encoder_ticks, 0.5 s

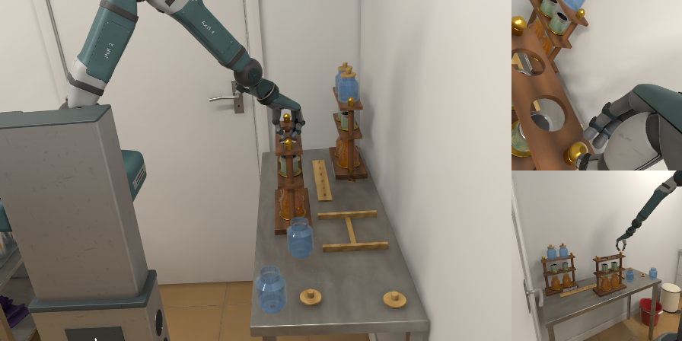R joints 62 25 116 1 0, 325 -474 334, 0 0 -100, 47 -89 0, 16, tips 15 31 124, 23 62 126, 7 62 125. Torso joints 781. Base. Camera -968 -463 847, 90 6 -43, 3 -100 -9
2757,2335,3371,2064,2047,16,15,31,124,23,62,126,7,62,125,781,0,0,2048

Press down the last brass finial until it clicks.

2758,2348,3372,2049,2047,0,17,54,118,22,48,122,6,49,121,781,0,0,2048
